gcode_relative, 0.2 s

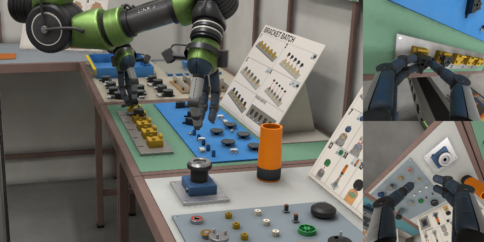R 333 -441 993, 0 0 -100, 55 84 0, 38, tips 0 -28 145, 12 27 147, -12 27 147. L 315 252 862, 11 -37 -92, 14 -91 38, 23, tips 0 21 145, 12 -21 146, -12 -18 145. Base. Camera 13 -1514 1311, 24 93 -28, 97 -25 2

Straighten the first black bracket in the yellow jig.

T1 G91 G1 X0.0 Y0.0 Z0.0 A0.0 B0.0 C0.0 S38.4
T2 G91 G1 X1.2 Y-0.2 Z12.0 A3.3 B1.7 C0.1 S8.2
